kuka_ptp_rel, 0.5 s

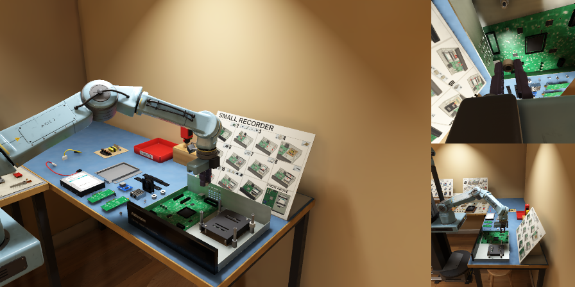R joints 4 66 -48 62 23 82 19, 673 -265 114, 1 0 -100, -100 0 -1, 17. Torso joints 538. Base. Camera -118 -935 656, 72 58 -37, 63 -78 2

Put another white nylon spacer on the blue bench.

PTP_REL {A1 -12.97, A2 -0.59, A3 -1.17, A4 8.00, A5 4.60, A6 -5.32, A7 7.90}
GRIP(0.0)
SET_torso({t1 -1.2})
